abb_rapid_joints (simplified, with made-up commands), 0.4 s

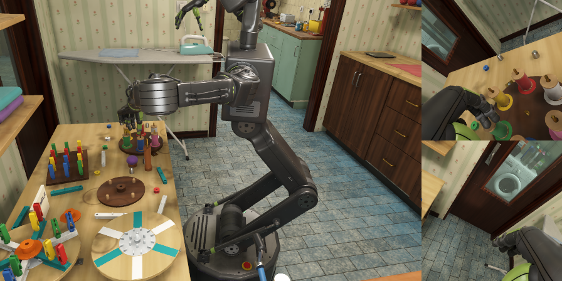R joints 46 111 3 114 114 -92 24, 287 -400 1205, 0 0 -100, 100 0 0, 96, tips 15 -12 123, 21 106 124, 4 106 125, -13 107 122, -28 104 102. L joints 102 50 -114 121 68 -39 36, 434 103 887, -1 -2 -100, -69 72 -1, 38, tips 15 -20 125, 24 -73 126, 6 -73 125, -10 -40 65, -22 -39 59. Torso joints 370. Base. Camera 99 1139 1437, 3 -87 -49, -100 -6 5
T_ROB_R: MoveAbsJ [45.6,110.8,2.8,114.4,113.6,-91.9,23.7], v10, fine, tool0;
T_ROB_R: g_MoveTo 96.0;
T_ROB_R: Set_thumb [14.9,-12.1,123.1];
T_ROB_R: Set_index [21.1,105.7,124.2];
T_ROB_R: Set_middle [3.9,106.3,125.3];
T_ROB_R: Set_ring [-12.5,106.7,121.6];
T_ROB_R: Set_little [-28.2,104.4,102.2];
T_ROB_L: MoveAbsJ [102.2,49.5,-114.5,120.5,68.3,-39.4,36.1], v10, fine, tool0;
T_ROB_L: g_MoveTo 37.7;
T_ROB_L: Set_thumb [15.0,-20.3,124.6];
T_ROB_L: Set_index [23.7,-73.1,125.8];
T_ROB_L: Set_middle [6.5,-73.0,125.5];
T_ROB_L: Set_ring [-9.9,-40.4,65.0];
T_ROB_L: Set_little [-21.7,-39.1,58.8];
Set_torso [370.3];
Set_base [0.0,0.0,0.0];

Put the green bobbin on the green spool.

T_ROB_R: MoveAbsJ [45.4,110.9,3.0,114.2,113.8,-91.9,23.7], v10, fine, tool0;
T_ROB_L: MoveAbsJ [98.7,41.1,-111.8,107.3,64.3,-43.3,47.4], v200, fine, tool0;
T_ROB_L: g_MoveTo 30.8;
T_ROB_L: Set_thumb [15.0,-23.7,124.5];
T_ROB_L: Set_index [23.7,-69.1,125.3];
T_ROB_L: Set_middle [6.5,-69.4,124.9];
T_ROB_L: Set_ring [-9.9,-39.9,66.4];
T_ROB_L: Set_little [-21.2,-38.7,59.5];
